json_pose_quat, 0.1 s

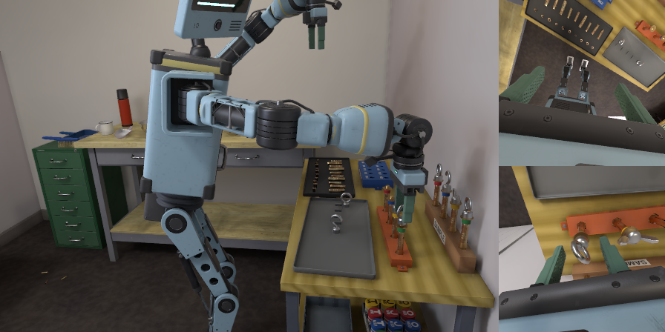R 516 -537 138, -1 0 -100, 19 98 0, 54. L 453 26 536, 1 0 -100, 0 -100 0, 110. Base. Camera 71 -1334 558, 8 95 -31, 99 -10 -6
{"right": {"position": [0.516, -0.537, 0.138], "rotation": [0.005, -0.093, -0.996, -0.001], "gripper": 0.054}, "left": {"position": [0.453, 0.026, 0.536], "rotation": [0.001, -1.000, 0.000, -0.004], "gripper": 0.110}, "base": [0.000, 0.000, 0.000]}

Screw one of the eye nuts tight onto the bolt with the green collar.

{"right": {"rotation": [0.005, -0.092, -0.996, -0.001], "gripper": 0.014}}
